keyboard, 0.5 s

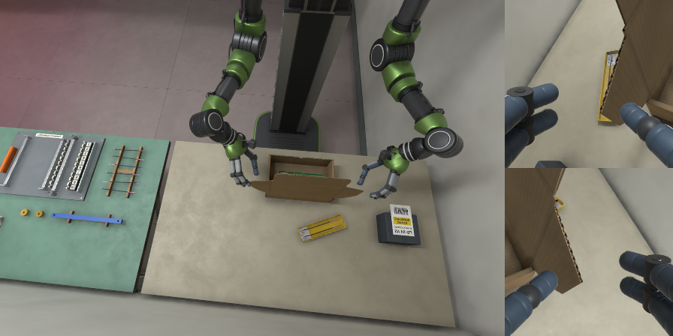R -15 762 255, 39 61 -69, -49 -49 -72, 50, tips 0 -34 145, 12 33 147, -12 33 147. L 374 762 216, -53 60 -60, -33 51 80, 50, tips 0 34 145, 12 -33 147, -12 -33 146. Base. Camera 995, -1 94 35, 100 1 0

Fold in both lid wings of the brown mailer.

R> d21 f21 s3 i4 q3 L> a24 f20 w1 i4 e3 l1
